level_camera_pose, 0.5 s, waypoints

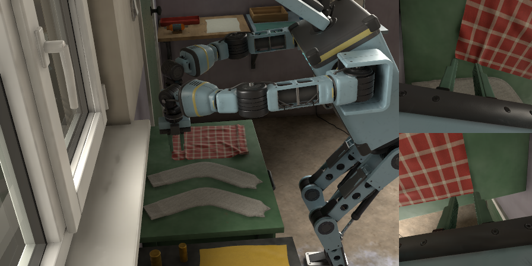R -145 899 1757, 0 100 -1, -100 0 0, 29. L -133 899 1517, 1 100 2, 100 -1 8, 28. Base. Camera 1058, -3 49 87, 100 6 0
R464725689500600499400500500029 L467725629501600502600499508028 B500500500

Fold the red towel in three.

R464735690499600501400499501029 L466735629500600502600499508028
